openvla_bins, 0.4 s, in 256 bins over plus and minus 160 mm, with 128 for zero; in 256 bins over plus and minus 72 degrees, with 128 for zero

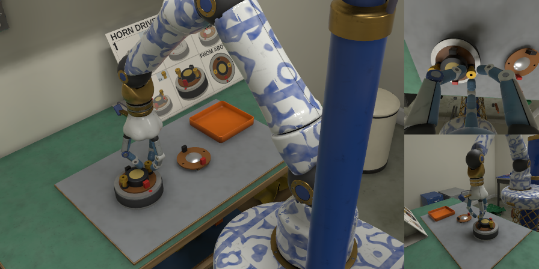R -132 66 1189, 5 81 58, 96 -20 20, 24, tips 0 -20 147, 17 10 146, -18 10 147. Base. Camera 834, -5 -81 -59

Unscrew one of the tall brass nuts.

127 128 128 131 166 155 43 128 128 128 128 128 128 128 128 128 128 128 128
